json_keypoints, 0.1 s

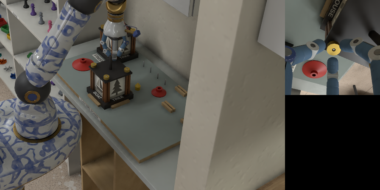R 451 127 165, -5 -4 -100, -100 4 5, 25, tips 0 -20 147, 18 10 146, -17 11 147. Base. Camera -397 -1144 1173, 49 62 -62, 81 -58 5
{"arm": {"points": [456.6, 132.2, 285.0, 473.3, 126.5, 164.2, 428.5, 128.2, 166.3], "thumb": [0.0, -20.3, 146.8], "index": [18.0, 9.9, 146.3], "middle": [-17.5, 10.5, 147.0]}, "base": [0.0, 0.0, 0.000]}

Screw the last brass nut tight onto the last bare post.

{"arm": {"points": [455.1, 130.7, 279.6, 470.1, 135.8, 158.5, 429.8, 115.6, 161.1], "index": [17.6, 9.6, 146.3], "middle": [-17.0, 10.1, 147.0]}}
